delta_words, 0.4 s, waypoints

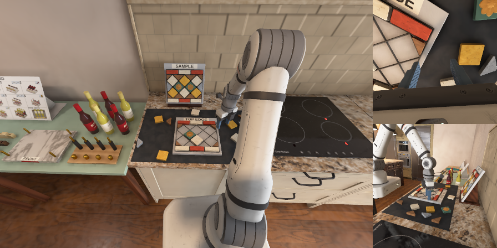R 209 631 558, -1 100 -1, 86 1 52, 58. Base. Camera 1603, 0 75 66, 100 0 0

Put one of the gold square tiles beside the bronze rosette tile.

R right 66 down 11 away 37 cw 5 tipright 1
